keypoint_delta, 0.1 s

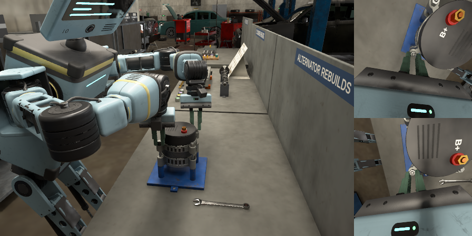R -68 398 766, 1 98 21, 100 0 -2, 12. L 62 397 875, 0 98 -20, -100 1 1, 14. Base. Camera 1397, -1 38 92, 100 2 0

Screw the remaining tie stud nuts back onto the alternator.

R487500504534500502506500487 L513501496495500513463500498 B500500500
